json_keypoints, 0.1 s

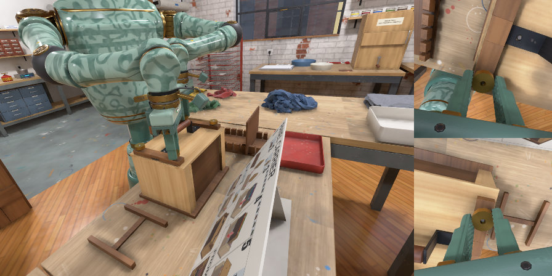R 563 -78 208, -1 0 -100, 78 -63 -1, 25. L 359 75 207, 0 0 -100, 49 -87 0, 27. Base. Camera 962 -253 457, -73 51 -46, 60 80 -7
{"right": {"points": [563.9, -78.9, 327.7, 545.7, -64.2, 207.8, 580.6, -92.6, 207.5]}, "left": {"points": [358.2, 75.0, 327.0, 370.0, 55.1, 206.9, 347.1, 95.9, 207.0]}, "base": [0.0, 0.0, 0.000]}

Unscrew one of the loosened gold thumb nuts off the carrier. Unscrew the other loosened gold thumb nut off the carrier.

{"right": {"points": [564.5, -79.0, 327.6, 548.3, -69.6, 207.7, 579.1, -87.7, 207.4]}, "left": {"points": [358.5, 75.0, 327.4, 370.8, 61.0, 207.5, 349.1, 89.3, 207.2]}, "base": [-0.1, 0.0, 0.000]}
